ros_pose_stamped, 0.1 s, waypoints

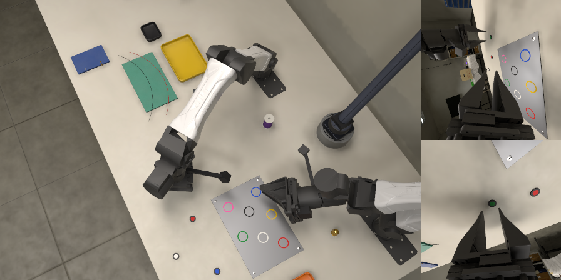R 463 -87 31, 13 -5 -99, 50 87 2, 32. L 303 50 95, 79 -45 -42, -24 40 -88, 17. Camera 581 215 1085, -21 -33 -92, -85 53 0
right_pose: {position: {x: 0.4627, y: -0.0866, z: 0.0313}, orientation: {x: 0.259, y: 0.964, z: -0.008, w: 0.067}}
right_gripper: {position: 0.0318}
left_pose: {position: {x: 0.3033, y: 0.0500, z: 0.0949}, orientation: {x: -0.339, y: 0.771, z: -0.431, w: 0.324}}
left_gripper: {position: 0.0174}

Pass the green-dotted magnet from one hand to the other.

right_pose: {position: {x: 0.4643, y: -0.0841, z: 0.0278}, orientation: {x: 0.259, y: 0.964, z: -0.008, w: 0.067}}
right_gripper: {position: 0.0325}
